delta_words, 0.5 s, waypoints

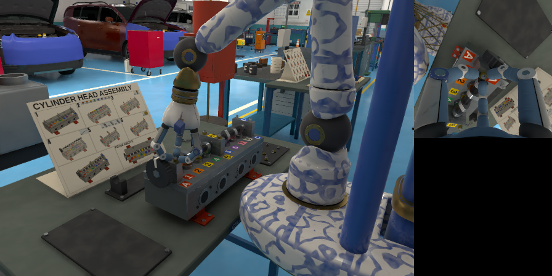R -70 324 674, -14 99 -3, -87 -11 49, 18, tips 0 -17 133, 14 9 132, -15 8 132. Base. Camera 507, 1 37 93, 100 -2 0

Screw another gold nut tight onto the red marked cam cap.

R right 0 tipaway 9 ccw 63 tipleft 1 open 1t500500500i500500500m500499499 B500500500
